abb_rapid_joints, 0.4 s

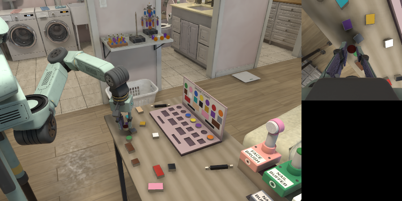R joints -59 109 70 135 70 94 58, 553 -54 905, 10 10 -99, 68 -73 0, 26. Torso joints 587. Base. Camera 202 -755 1492, 49 70 -52, 81 -59 -3
MoveAbsJ [-58.6,109.0,70.5,134.6,69.9,94.1,58.3], vmax, fine, tool0;
g_MoveTo 25.6;
Set_torso [587.2];
Set_base [0.0,0.0,0.0];

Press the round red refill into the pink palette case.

MoveAbsJ [-47.0,108.8,74.8,122.3,74.0,94.7,72.7], vmax, fine, tool0;
g_MoveTo 13.9;
